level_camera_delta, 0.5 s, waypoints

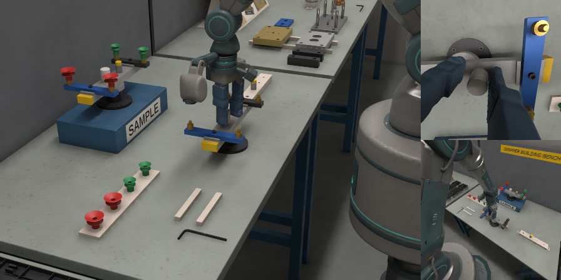R 24 645 1326, 0 100 0, -67 0 -75, 36. Base. Camera 744, -1 47 88, 100 1 0

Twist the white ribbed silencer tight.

R506499499501500500500 B500500499
